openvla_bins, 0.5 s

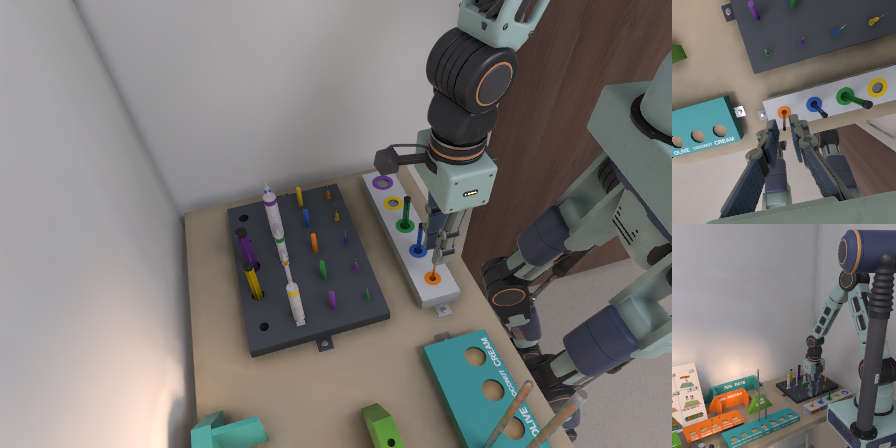R 150 31 651, 5 66 75, -27 -71 65, 19. Base. Camera 608, -6 -66 -75

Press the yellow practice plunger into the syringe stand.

90 109 104 128 128 128 52 128 128 128
